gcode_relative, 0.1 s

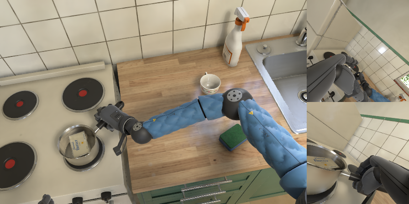R 728 -233 70, 53 1 -85, 84 -15 53, 10, tips 17 33 122, 25 60 123, 6 59 123, -14 44 57. L 467 71 368, 3 -98 -22, -99 -5 10, 96, tips 17 13 122, 29 -106 124, 6 -107 125, -18 -107 121. Camera 246 40 894, 37 -45 -81, -82 -58 -6

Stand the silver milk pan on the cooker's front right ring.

T1 G91 G1 X0.0 Y0.0 Z0.0 A0.0 B0.0 C0.0 S0.0
T1 M100 (thumb) -3.0 -13.0 4.0
T1 M100 (index) 0.0 6.0 1.0
T1 M100 (middle) 0.0 4.0 2.0
